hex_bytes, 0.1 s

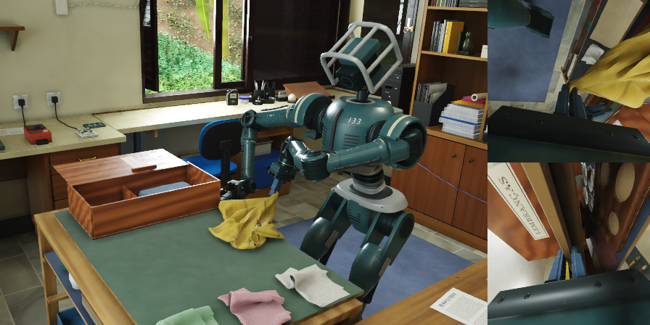R -61 758 1737, -48 -1 -87, -1 100 0, 12. L 142 724 1771, -33 94 -4, -72 -28 -64, 4. Base. Camera 764, 1 32 95, 100 -3 0

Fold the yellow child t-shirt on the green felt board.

800800800800800800F18800800800800800800FFF800800800
